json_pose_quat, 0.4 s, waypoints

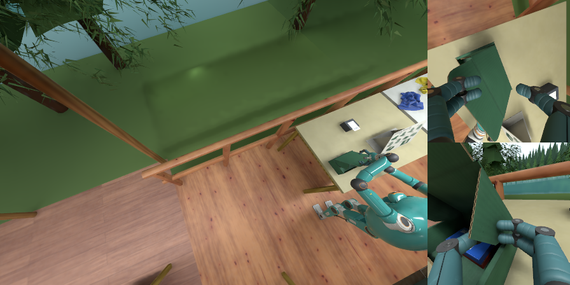R 537 -104 111, 81 58 -10, 57 -82 -8, 2, tips 0 -13 132, 12 5 130, -12 6 130. L 533 66 277, 28 -4 -96, 90 -33 28, 54, tips 0 36 134, 12 -35 135, -12 -35 135. Base. Camera 569 1366 1616, 38 -6 -92, -31 -95 -7
{"right": {"position": [0.537, -0.104, 0.111], "rotation": [0.230, -0.714, -0.198, -0.631], "gripper": 0.002, "thumb": [0.000, -0.013, 0.132], "index": [0.012, 0.005, 0.130], "middle": [-0.012, 0.006, 0.130]}, "left": {"position": [0.533, 0.066, 0.277], "rotation": [0.101, 0.810, 0.568, 0.104], "gripper": 0.054, "thumb": [0.000, 0.036, 0.134], "index": [0.012, -0.035, 0.135], "middle": [-0.012, -0.035, 0.135]}, "base": [0.000, 0.000, 0.000]}

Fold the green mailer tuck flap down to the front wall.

{"right": {"position": [0.538, -0.105, 0.109], "rotation": [0.232, -0.715, -0.198, -0.629], "gripper": 0.001, "thumb": [0.000, 0.003, 0.119], "index": [0.012, -0.004, 0.125], "middle": [-0.012, -0.005, 0.124]}, "left": {"position": [0.543, -0.008, 0.271], "rotation": [0.059, 0.732, 0.677, 0.056], "index": [0.012, -0.036, 0.135]}}
